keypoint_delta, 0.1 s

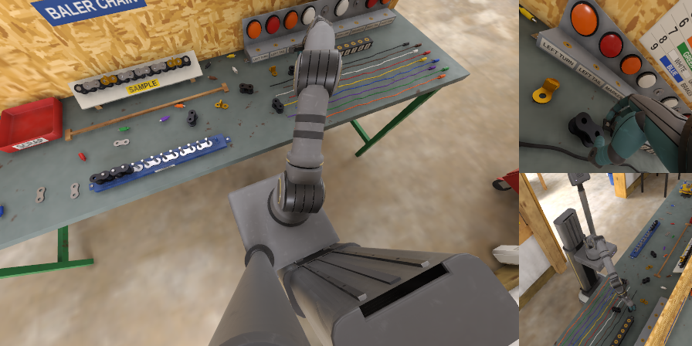R 174 536 722, -1 100 0, -1 0 100, 19, tips 13 17 90, 14 62 92, 6 36 63. Base. Camera 579, 0 93 36, 100 0 0

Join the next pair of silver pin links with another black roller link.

R492515500t500500500i500501500m500500499
